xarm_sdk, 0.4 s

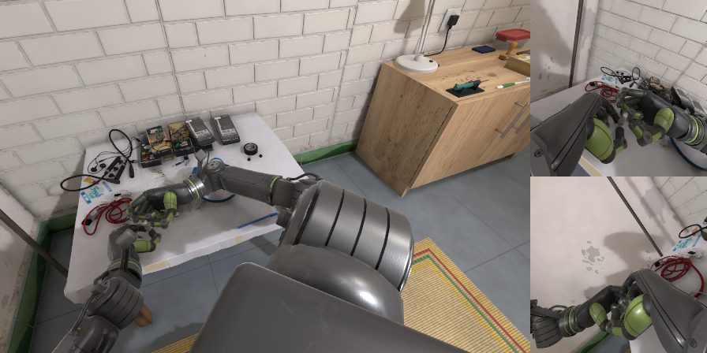R 443 -280 86, -20 98 -9, 98 20 7, 16, tips 17 25 106, 17 69 108, 6 43 74, -10 40 66, -22 40 59. L 448 -295 47, 3 -84 -55, -100 -1 -4, 1, tips 18 -34 107, 19 -56 108, 6 -45 63, -10 -43 56, -22 -42 51. Camera 53 -76 584, 28 -65 -70, -92 -40 0
right.set_servo_cartesian([443.2, -280.1, 85.8, 141.4, -83.1, 140.2])
right.set_gripper_position(144)
right.move_thumb(17.4, 24.9, 106.4)
right.move_index(17.1, 68.9, 107.7)
right.move_middle(6.3, 43.3, 74.0)
right.move_ring(-10.1, 39.9, 66.0)
right.move_little(-21.6, 39.6, 58.9)
left.set_servo_cartesian([448.3, -295.2, 46.7, -175.6, -56.8, -93.2])
left.set_gripper_position(13)
left.move_thumb(17.6, -33.8, 106.8)
left.move_index(18.6, -55.9, 108.5)
left.move_middle(6.4, -44.6, 63.0)
left.move_ring(-10.0, -43.2, 56.2)
left.move_little(-21.8, -42.1, 51.1)

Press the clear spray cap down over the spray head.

right.set_servo_cartesian([426.7, -284.1, 94.5, 140.7, -83.2, 140.8])
right.set_gripper_position(145)
right.move_thumb(17.3, 24.8, 106.4)
right.move_index(17.0, 68.7, 108.2)
right.move_middle(6.3, 43.5, 73.7)
right.move_little(-20.8, 38.9, 59.6)
left.set_servo_cartesian([448.4, -295.1, 45.6, -175.6, -56.8, -93.2])
left.set_gripper_position(0)
left.move_thumb(17.4, -43.7, 102.0)
left.move_index(20.8, -46.6, 103.0)
left.move_middle(6.3, -44.7, 63.0)
left.move_ring(-10.1, -43.0, 56.1)
left.move_little(-21.4, -42.1, 51.1)
